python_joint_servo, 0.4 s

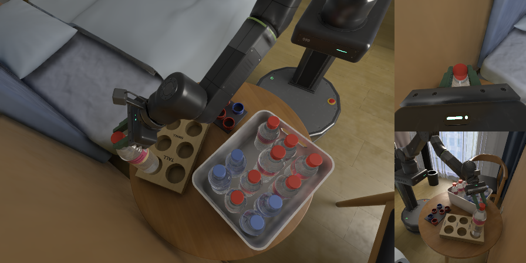R joints 14 69 48 -71 29 -93, 874 -336 995, 57 -62 -53, -73 -68 0, 33. Torso joints 483. Camera 899 -9 1450, -28 -32 -90, -54 83 -12
arm.servo_j([0.249, 1.198, 0.831, -1.230, 0.509, -1.623])
arm.gripper.move(0.033)
torso.move(0.483)

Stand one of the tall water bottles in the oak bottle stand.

arm.servo_j([0.250, 1.205, 0.836, -1.257, 0.502, -1.595])
arm.gripper.move(0.030)
